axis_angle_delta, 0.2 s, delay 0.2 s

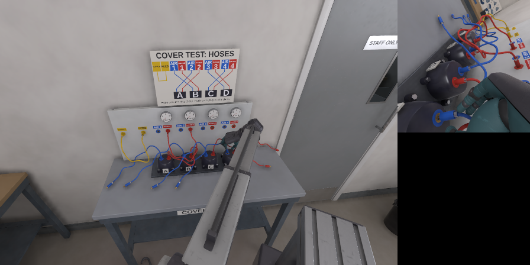R 189 -761 983, 17 -34 -92, 89 46 -1, 28, tips 22 27 122, 21 67 123, 4 74 123, -10 71 118, -27 73 108. Base. Head -64 35. Camera -11 91 1696, 36 -74 -58, -90 -43 0

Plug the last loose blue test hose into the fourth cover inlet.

position: 1.1 -0.4 -0.4; rotation: -0.02 -0.09 -1.00 0.3; gripper: 2.9; thumb: 0.0 -0.1 0.0; index: 0.0 0.0 0.0; middle: 0.0 0.0 0.0; ring: -0.2 0.3 0.1; little: -0.1 0.2 0.0
base: 0.0 0.0 0.0
